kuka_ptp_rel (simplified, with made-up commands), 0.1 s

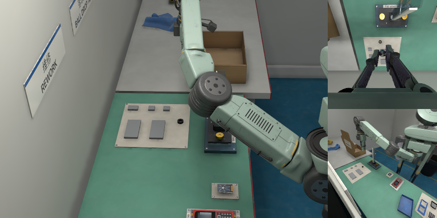R joints 27 116 75 62 73 114 96, 495 -504 264, 0 -1 -100, 22 98 0, 17. Torso joints 571. Base. Camera 716 844 1059, -8 -81 -58, -99 13 -4

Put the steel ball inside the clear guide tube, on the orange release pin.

PTP_REL {A1 -2.26, A2 0.53, A3 -2.13, A4 5.19, A5 -2.45, A6 0.10, A7 -4.14}
GRIP(12.6)
